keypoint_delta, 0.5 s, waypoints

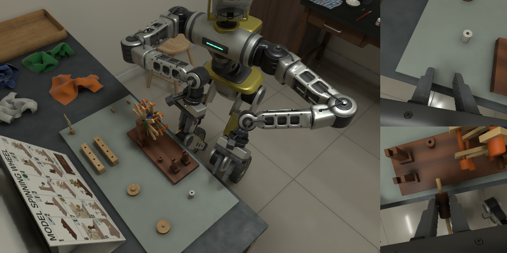R -6 809 666, -20 97 -16, -65 -1 76, 19. L 120 874 509, -38 76 -52, -73 10 68, 31. Base. Camera 938, 1 77 64, 100 -2 0

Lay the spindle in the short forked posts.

R487506401487499510511500482 L500500500500500500500500500 B500500500
